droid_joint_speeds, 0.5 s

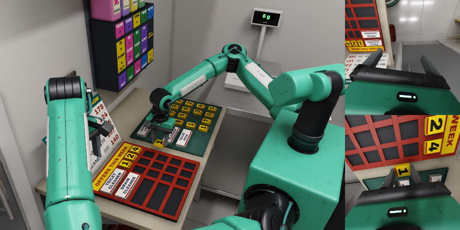R joints 110 27 -112 102 -75 74 -33, 566 -87 965, 0 0 -100, 98 22 0, 43. L joints 128 59 -99 99 -67 109 -137, 520 360 1211, 0 0 -100, 0 100 0, 110. Torso joints 595. Camera 65 701 1730, 41 -72 -56, -85 -52 5

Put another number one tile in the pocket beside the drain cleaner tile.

[-0.10, -0.50, 0.09, -0.34, 0.05, 0.00, 0.19, 0.70, 0.00, 0.00, 0.00, 0.00, 0.00, 0.00, 0.00, 0.00, -0.002]
